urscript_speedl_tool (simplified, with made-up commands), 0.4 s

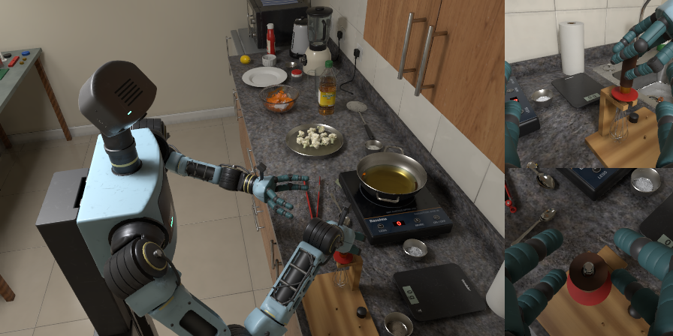R 208 840 733, 42 70 58, 81 0 -58, 37, tips 19 -27 131, 19 27 131, -19 26 131, -19 -27 131. L 84 804 866, 90 0 -43, -43 0 -90, 112, tips 19 66 131, 19 -66 131, -19 -66 131, -19 66 131. Base. Camera 1082, -4 62 78, 100 6 0

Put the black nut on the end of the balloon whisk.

right: speedl(in_tool([-0.067, 0.002, -0.084, 0.04, -0.01, -0.05]), a=5)
right: rq_move(169)
right: set_thumb([0.000, 0.000, 0.000])
right: set_index([0.000, 0.000, 0.000])
right: set_middle([0.000, 0.000, 0.000])
right: set_ring([0.000, 0.000, 0.000])
left: speedl(in_tool([-0.065, 0.076, 0.051, 0.00, 0.00, 0.00]), a=5)
left: rq_move(61)
left: set_thumb([0.000, -0.044, 0.001])
left: set_index([0.000, 0.042, 0.001])
left: set_middle([0.000, 0.042, 0.001])
left: set_ring([0.000, -0.042, 0.001])
set_base([0.000, 0.000, 0.000])
